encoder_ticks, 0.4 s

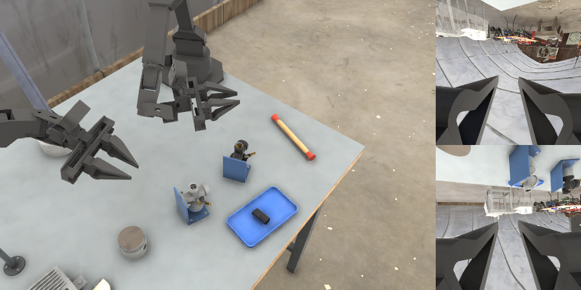R joints 74 19 99 -89 48 112, 355 3 183, 88 35 -32, -37 93 0, 28. L joints 60 21 110 -77 107 133, 382 293 196, 62 78 4, -78 63 0, 28. Camera 777 -199 748, -44 49 -75, 75 66 -1
2888,2264,3180,1031,2598,3320,28,2729,2287,3304,1169,3267,3559,28

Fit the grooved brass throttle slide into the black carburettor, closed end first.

done
